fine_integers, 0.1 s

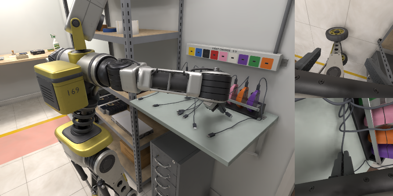R 495 -449 959, 56 -26 -79, 71 -33 62, 2. L 145 336 523, -23 -31 -92, 96 -24 -16, 110. Base. Camera -333 -665 1408, 68 59 -43, 64 -77 -3
49488,-44897,95887,21452,13667,4768,233,14460,33585,52304,23246,18708,-5789,11000,0,0,0

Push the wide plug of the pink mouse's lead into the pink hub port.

46284,-44136,94918,21982,13606,4324,0,14468,33580,52302,23249,18707,-5790,11000,-12,-1,1
